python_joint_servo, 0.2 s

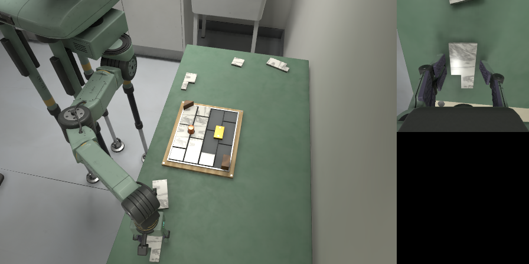R joints 79 101 -88 60 -82 97 50, 656 -487 28, 0 0 -100, 93 37 0, 64. Torso joints 591. Base. Camera 901 -680 942, -26 54 -80, 90 44 0
arm.servo_j([1.376, 1.755, -1.540, 1.040, -1.425, 1.691, 0.869])
arm.gripper.move(0.064)
torso.move(0.591)
base.move(0.000, 0.000, 0.000)

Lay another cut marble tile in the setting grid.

arm.servo_j([1.377, 1.748, -1.544, 1.045, -1.429, 1.683, 0.871])
